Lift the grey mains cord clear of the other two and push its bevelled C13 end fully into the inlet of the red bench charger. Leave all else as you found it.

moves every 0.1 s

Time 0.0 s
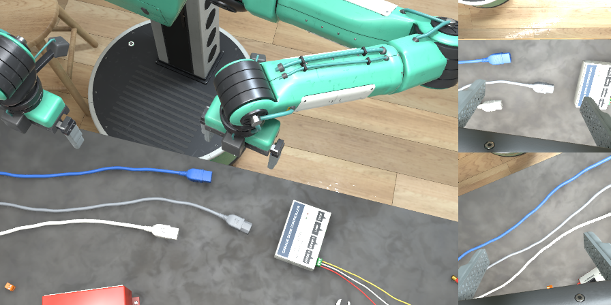C570 R419721338500600499590500457110e341677389 L503726330500600500590500457110e584698365

R499499501 L500499501500500500460
R497499503 L499500501499499500460
R494499505 L499502500499497500460
R488499507 L498505498498493499460
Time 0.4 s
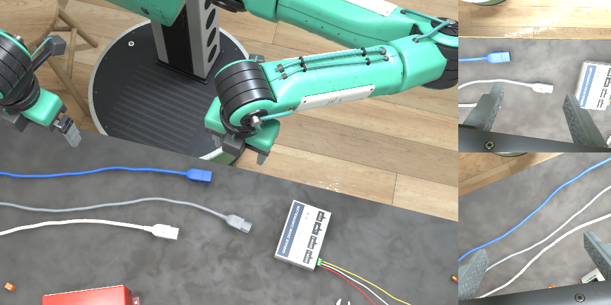C570 R417721339500600499590500457110e340678390 L503727330500600499592500460058e584698365

R482499509 L497509496496488498472e498504495
R476499512 L496512495495484498500e498507494
R471499515 L496514494495483498500
R467499517 L496513493495482498500
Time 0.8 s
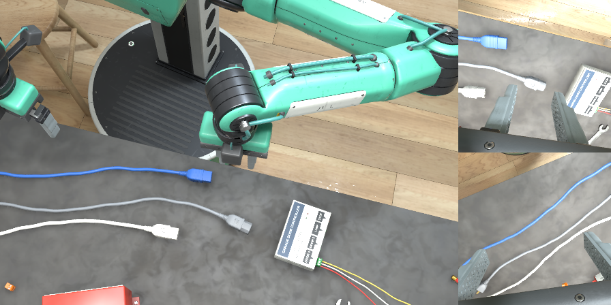C570 R406721343500600499590500457110e331679395 L502733327504600493598494483041e583700363

R465499518 L496513493494482498500
R464500519 L497514493494482498500
R464500519e472504526 L497514494494482498500
R465499518e475502526 L497514494494482499500
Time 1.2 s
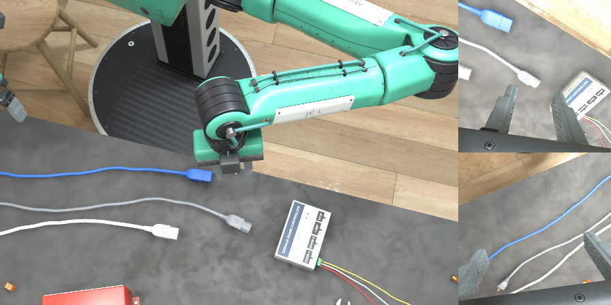C570 R390722351500600499590500457110e318681405 L500739323510598486599491511041e582698361

R467498517 L497514494494482499500
R471499515 L497514493495482498500
R474500513 L497514493495482498500e490490490
R480500510 L497513493494482498500e490489490
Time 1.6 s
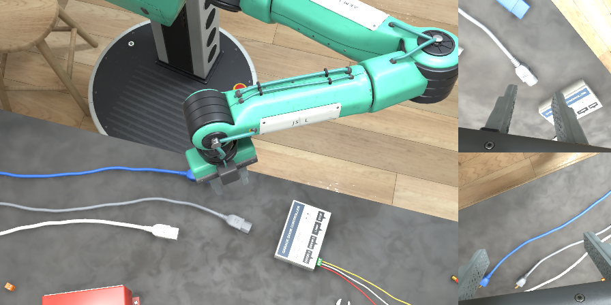C570 R378721357500600499590500457110e309683415 L499746320517597482592491539041e579696357

R487499508 L497514494494482498500e489490489
R493499505 L497514495495482498500e488491488
L497514494494482498500e488494487
L497514494494482498500e486499485
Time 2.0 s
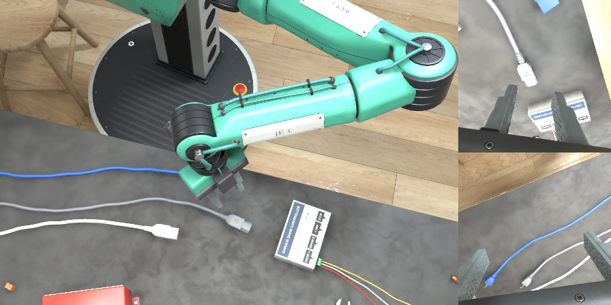C570 R375721358500600500590500457110e307683419 L498752317526594480577492563041e574692352

L497513495495482498500e486500485
L497513495494482498500e486497486
L497513494494482498500
L497513495495483499500
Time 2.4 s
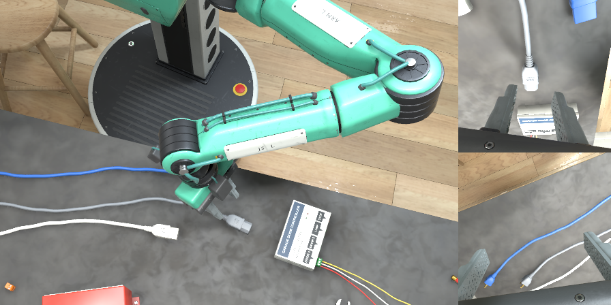C570 R376721358500600500590500457110e307683418 L497758314534592481557496582041e568692346

L497512496495485499500
L497509497496488499500
L498506498497492499500
L499502499498496499500
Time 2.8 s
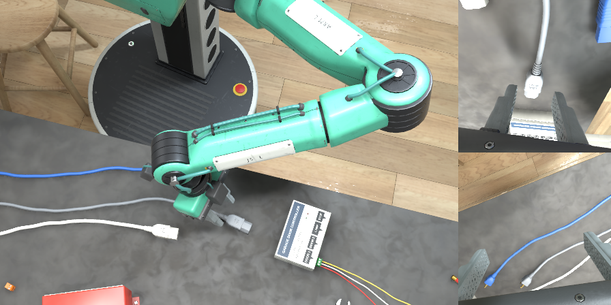C570 R376721358500600500590500457110e307683418 L496762312539590482543500590041e563691342

hold
hold
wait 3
R499499502 L500498502
R499498503
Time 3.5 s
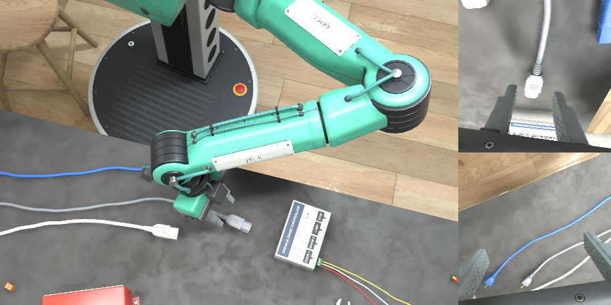C570 R375721358500600500590500457110e307683419 L496762312539590482543500590041e563691342

hold
hold
R500500501
L502503500500499500500
L505508498
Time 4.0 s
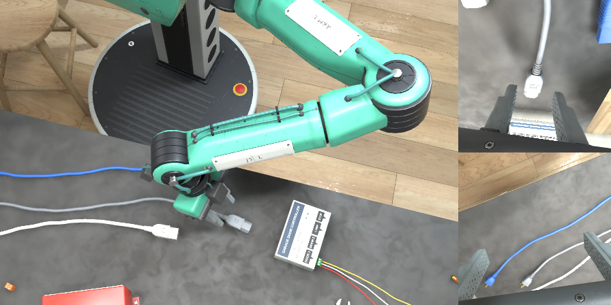C570 R375721358500600500590500457110e307683419 L496763312539590482542500591041e563691342

L509516495e507513501
L511522494500500501500e508518502
L511521495
L508516497
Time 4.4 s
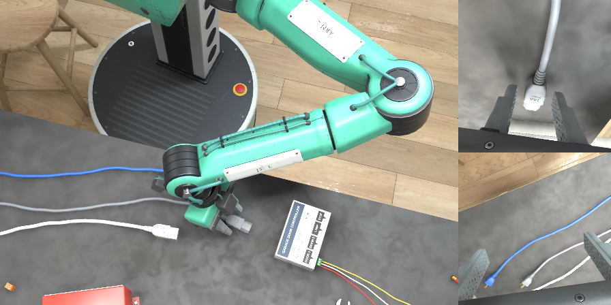C570 R376721358500600500590500457110e307683419 L501771309538591482542500591041e566697343

L504510499
L502505499e500506499
L501501500e500505499
hold
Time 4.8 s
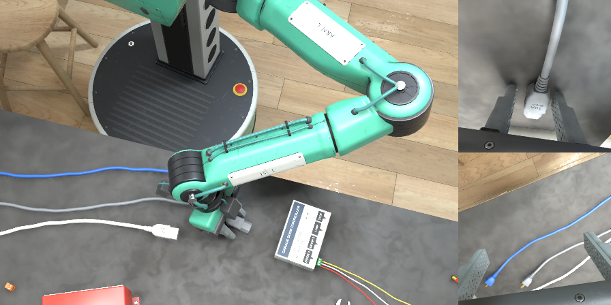C570 R375721358500600500590500457110e307683419 L502775309538591482542500591041e567700343

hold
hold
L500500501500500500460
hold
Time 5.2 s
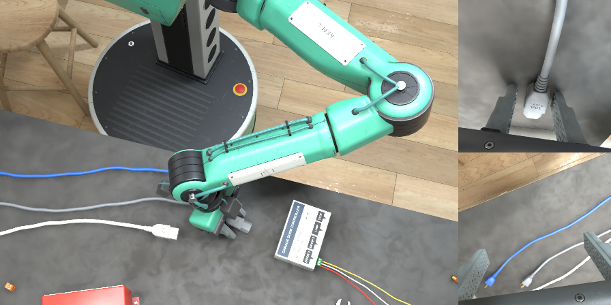C570 R375721358500600500590500457110e307683419 L502775309538591482542500591029e567700343

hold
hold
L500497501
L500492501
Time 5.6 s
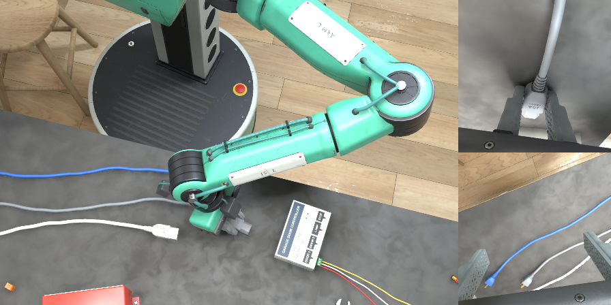C570 R375721358500600500590500457110e307683419 L502774309538591482542500591025e567700344

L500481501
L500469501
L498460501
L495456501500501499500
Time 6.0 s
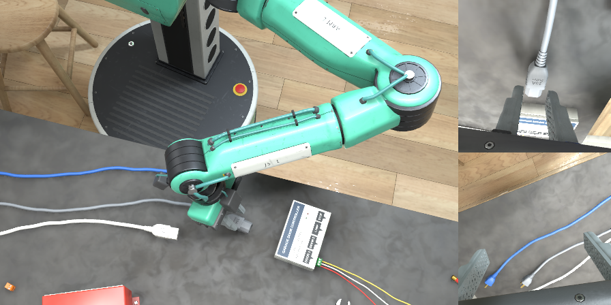C570 R376721358500600500590500457110e307683419 L502760309538591482542500591020e569698345

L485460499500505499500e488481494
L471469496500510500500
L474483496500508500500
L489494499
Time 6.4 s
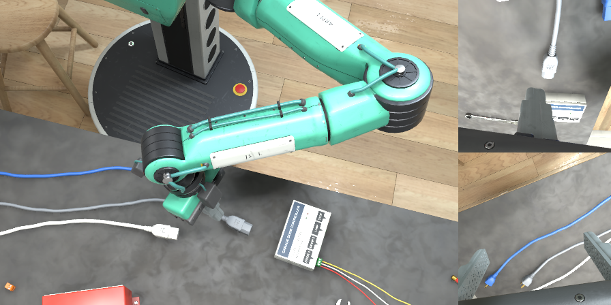C570 R375721358500600500590500457110e307683419 L493750307536591478551500586000e562691342

L499499501500501500500
hold
hold
L500499501500500500540
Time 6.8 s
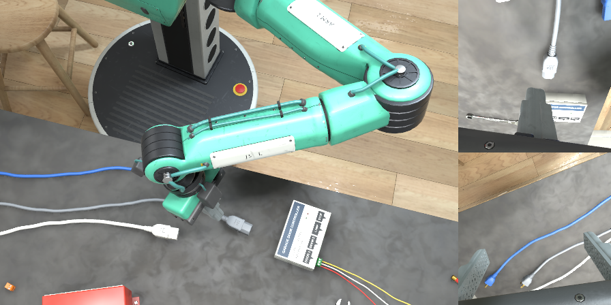C570 R376721358500600500590500457110e307683419 L493750307536591478552500586000e562690342

L501502502500499500540
L502507503500498500531
L505515505500497500500
L508522507500495500500
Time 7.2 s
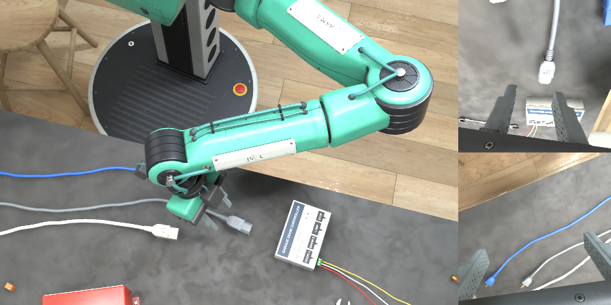C570 R375721358500600500590500457110e307683419 L495755308537591480549500587041e563692342

L510529508499494499500
L512533506499494500500
L512531502500496500500e504510501
L511526498
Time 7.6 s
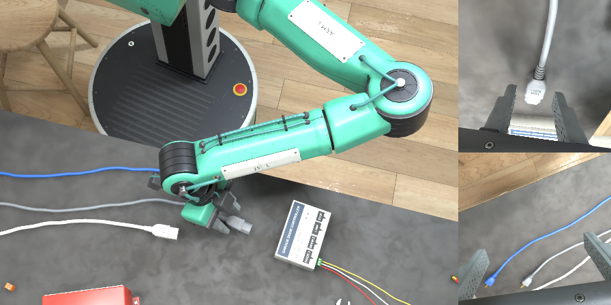C570 R376721358500600500590500457110e307683419 L500769309539590482542500591041e565698342

L508519497
L506513499
L503506500
L501503500
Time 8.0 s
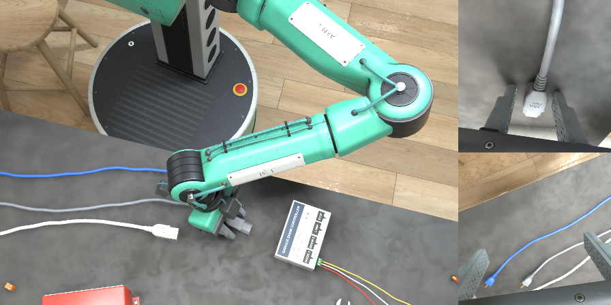C570 R376721358500600500590500457110e307683419 L502774308539590482542500591041e567700343

L500501500
hold
hold
L500499501499500500460
hold
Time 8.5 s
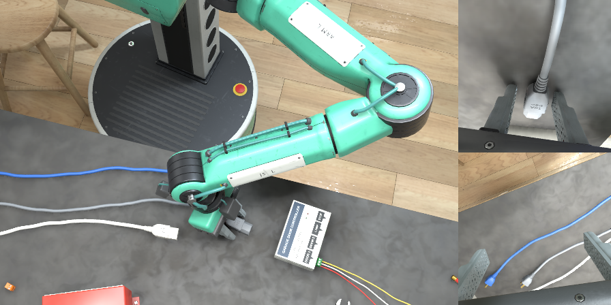C570 R375721358500600500590500457110e307683419 L502774308539590482542500591038e567700343

L500499501500500500500
hold
L499497501
L499493502
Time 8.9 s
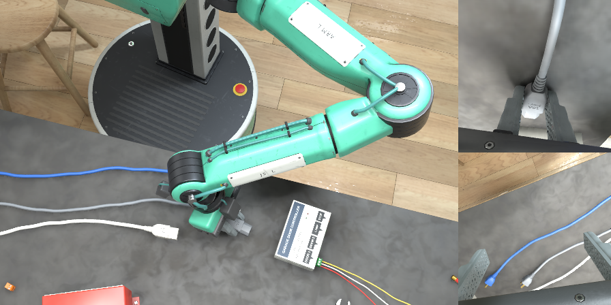C570 R375721358500600500590500457110e307683419 L502774308539590482542500591025e567700343

L500487502
L500475501
L499465501e503489504
L497459501500501500500e500486503
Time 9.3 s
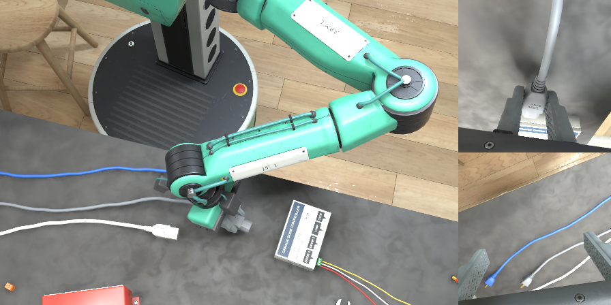C570 R376721358500600500590500457110e307683419 L502765308538591482542500591025e568698345

L492456500500503500500e494486499
L478463497500508500500e484481491
L463474494500512500500e472479482
L453487493500516499500e464480477
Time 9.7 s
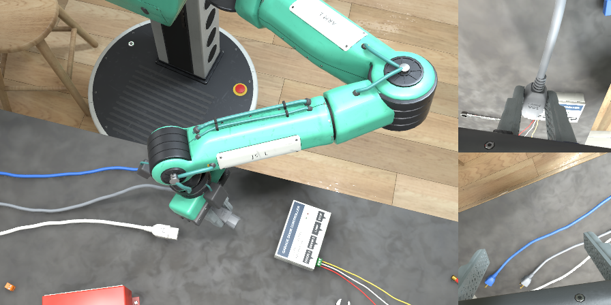C570 R376721358500600500590500457110e307683419 L493750306536591478552500586024e562690342

L447497493500518500500
L447501493500518501500
L447502493500518501500
L447502493499519501500e458492482
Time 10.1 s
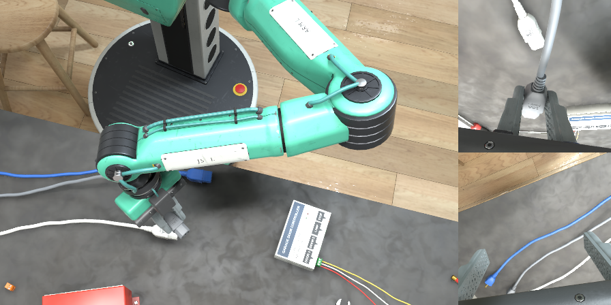C570 R375721358500600500590500457110e307683419 L470749302530590469573499569024e544685332

L447502493499519501500e459494484
L447502493500518501500e460495486
L446502493500518501500
L447501493500519501500
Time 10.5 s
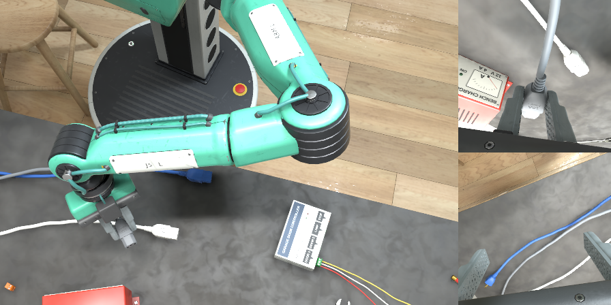C570 R375721358500600500590500457110e307683419 L447751299520590462589500546024e527682326

L447502493500519501500
L448504493500518501500e461502492
L452508492499517501500e464503494
L465517491499512501500
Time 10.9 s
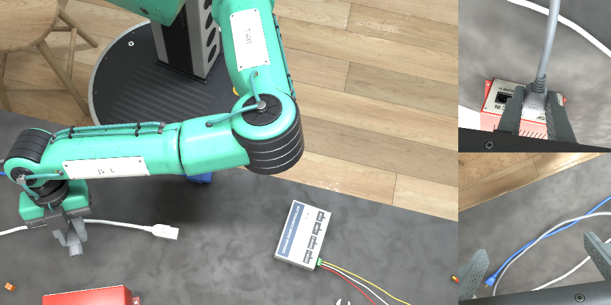C570 R375721358500600500590500457110e307683419 L425753295509591458598500521024e510683322

L479527489500508501500
L493528486
L501523484
L503513483
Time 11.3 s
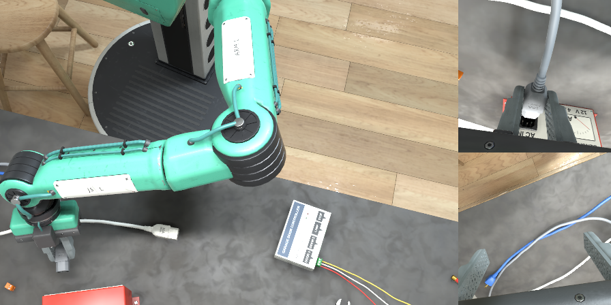C570 R375721358500600500590500457110e307683419 L419764289506591458599500514024e505690320

L503504484
L502499489
L501498493
hold
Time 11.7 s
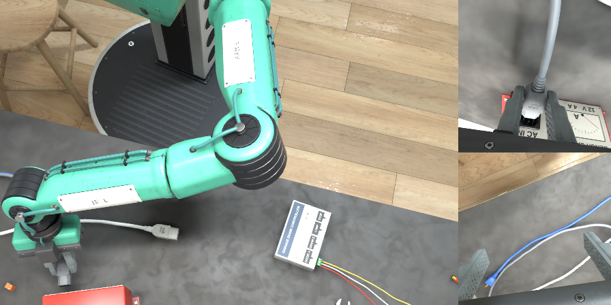C570 R375721358500600500590500457110e307683419 L420765283506591458599500514024e506692319

L501499500
hold
hold
hold
L501498500500501499500
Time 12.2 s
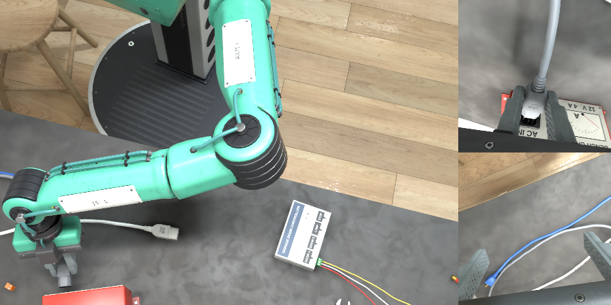C570 R375721358500600500590500457110e307683419 L420765283506591458599500514024e506692319

L501498498500502499500
L501498497
L501498496e497499500
L501498496e497499500
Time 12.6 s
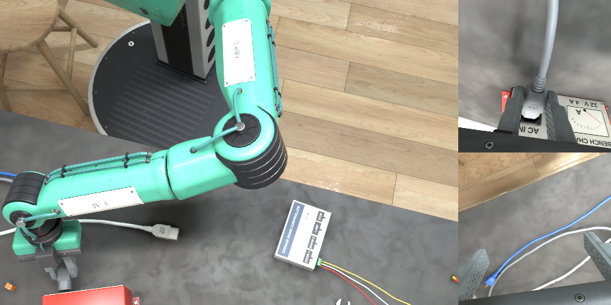C570 R375721358500600500590500457110e307683419 L421765281506591458599499512024e506691319

L501498496e497500500
L501499496
L501499496
L501499497
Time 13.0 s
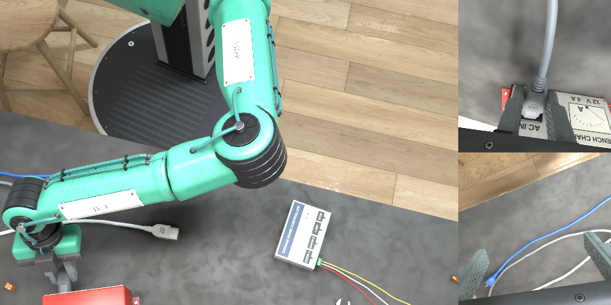C570 R375721358500600500590500457110e307683419 L421765279506591458599499512024e506691319

hold
hold
L500499501
hold
L500499500
